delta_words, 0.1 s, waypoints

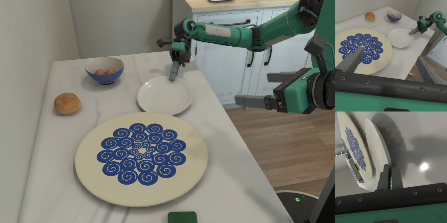R 18 572 981, -25 62 -75, 17 79 60, 4. L 192 344 548, -62 39 67, 72 -4 69, 110. Camera 619, 0 60 80, 100 0 0

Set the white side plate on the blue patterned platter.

R right 3 up 6 away 12 tipaway 0 close 4 L near 1 tipaway 0
